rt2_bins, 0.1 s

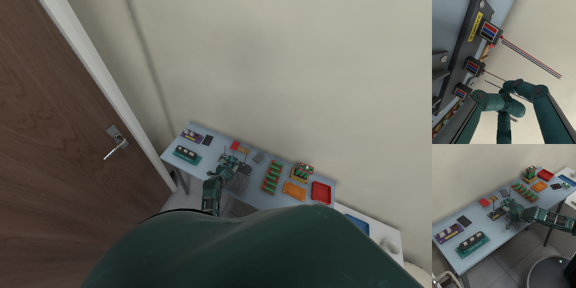R 381 -358 83, 43 -89 -13, 7 -11 99, 9, tips 0 22 119, 6 4 150, -8 5 151. Base. Head -35 55. Camera 89 -41 824, 47 -33 -82, -57 -82 0

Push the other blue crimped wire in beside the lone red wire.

0 129 124 127 128 128 128 255 128 128 128 128 128 128 128 128 128 128 128 128 128 128
